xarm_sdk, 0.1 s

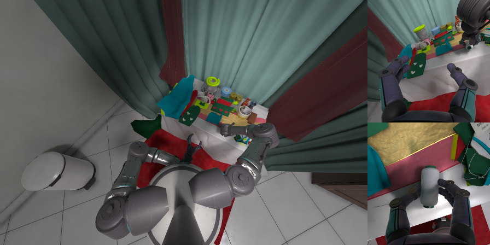R 312 -399 28, 24 -42 -87, -87 -50 0, 22, tips 0 -15 96, 8 18 97, -8 17 97. L 263 -146 166, 76 -62 -19, -62 -62 -47, 57, tips 0 34 96, 8 -34 96, -8 -34 97. Camera 43 -16 822, 46 -12 -88, -25 -97 0
right.set_servo_cartesian([312.1, -398.7, 27.9, 180.0, -29.1, -60.2])
right.set_gripper_position(221)
right.move_thumb(0.0, -15.5, 95.7)
right.move_index(7.6, 17.8, 96.7)
right.move_middle(-7.6, 17.2, 96.7)
left.set_servo_cartesian([262.6, -145.6, 166.1, -111.6, -59.5, -110.2])
left.set_gripper_position(579)
left.move_thumb(0.0, 34.2, 95.7)
left.move_index(7.6, -33.9, 96.3)
left.move_middle(-7.6, -33.6, 96.5)

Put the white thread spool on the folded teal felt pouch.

right.set_servo_cartesian([323.8, -401.9, 51.0, 180.0, -30.5, -61.2])
right.set_gripper_position(72)
right.move_thumb(0.0, -1.5, 89.8)
right.move_index(7.6, 6.8, 93.7)
right.move_middle(-7.6, 5.2, 92.8)
left.set_servo_cartesian([262.7, -145.7, 166.0, -111.6, -59.5, -110.3])
left.set_gripper_position(575)
left.move_thumb(0.0, 34.1, 95.6)
left.move_index(7.6, -34.4, 96.2)
left.move_middle(-7.6, -33.4, 96.5)
